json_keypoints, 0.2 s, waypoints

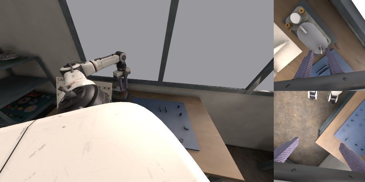R 441 5 423, 0 0 -100, 0 100 0, 128. L 211 704 133, 0 0 -100, 89 45 0, 38. Base. Head 70 38. Camera 100 81 587, 27 74 -62, 94 -34 0
{"right": {"points": [441.2, 5.1, 542.9, 441.2, -68.8, 422.9, 441.2, 79.2, 422.9]}, "left": {"points": [210.9, 703.5, 252.7, 236.6, 716.8, 132.7, 184.7, 690.6, 132.8]}, "base": [0.0, 0.0, 0.000], "head": [1.220, 0.662]}

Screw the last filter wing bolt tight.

{"right": {"points": [441.0, 4.9, 542.9, 441.0, -69.1, 422.8, 441.1, 78.9, 422.9]}, "left": {"points": [196.1, 685.4, 252.7, 220.8, 700.3, 132.7, 170.8, 670.8, 132.8]}, "head": [1.219, 0.662]}
